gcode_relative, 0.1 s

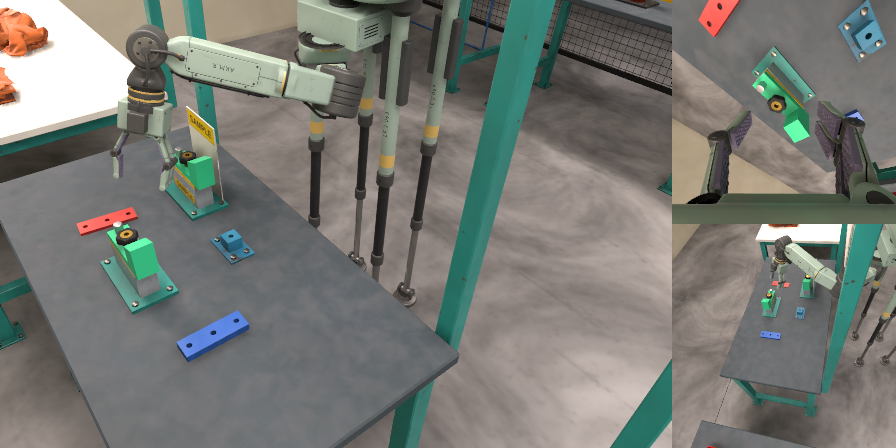R 806 56 1033, 29 3 -96, -58 80 -15, 80. Base. Camera 1211 902 1632, -59 -50 -63, -67 74 3

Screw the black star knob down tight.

G91 G1 X-8.4 Y-0.6 Z5.6 A0.2 B-2.1 C0.0 S80.0
